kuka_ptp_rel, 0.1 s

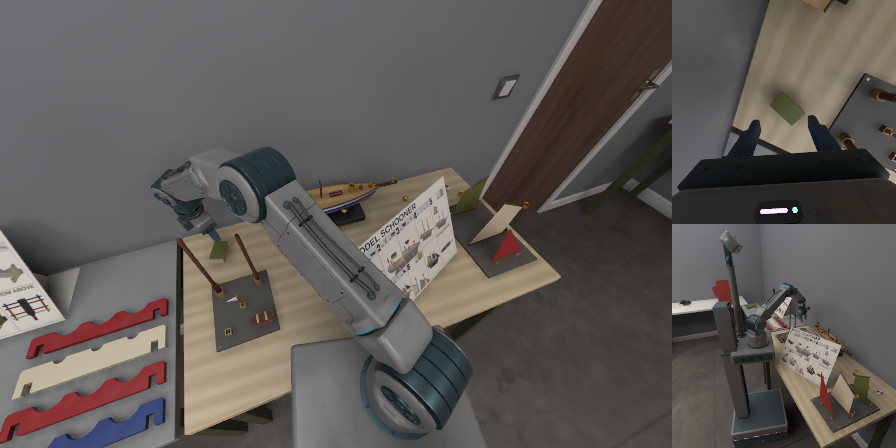R joints -39 57 13 67 -23 52 -72, 551 471 145, 17 1 -98, -74 -66 -14, 68. Torso joints 596. Base. Head -7 51. Camera -1 140 802, 62 -8 -78, -13 -99 0

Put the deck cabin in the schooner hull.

PTP_REL {A1 0.28, A2 0.11, A3 0.54, A4 -0.07, A5 -0.43, A6 0.07, A7 -1.85}
